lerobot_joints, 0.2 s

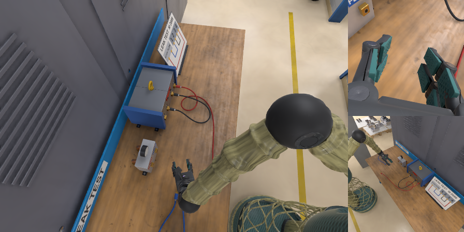R joints 128 -2 26 108 92 63 151, 746 -125 134, 35 -61 -71, -87 -50 0, 56. Torso joints 713. Base. Camera 669 46 1066, 20 -40 -89, -94 -33 -6
{"j1.pos": 127.7, "j2.pos": -2.1, "j3.pos": 26.2, "j4.pos": 107.7, "j5.pos": 92.4, "j6.pos": 62.6, "j7.pos": 150.6, "grip.pos": 50, "t1.pos": 712.8, "forward.pos": 0.0, "left.pos": 0.0, "turn_left.pos": 0.0}

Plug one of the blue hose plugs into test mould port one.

{"j1.pos": 125.4, "j2.pos": -6.3, "j3.pos": 30.7, "j4.pos": 102.3, "j5.pos": 103.7, "j6.pos": 69.8, "j7.pos": 154.0, "grip.pos": 50, "t1.pos": 712.7, "forward.pos": 0.1, "left.pos": 0.0, "turn_left.pos": 0.0}
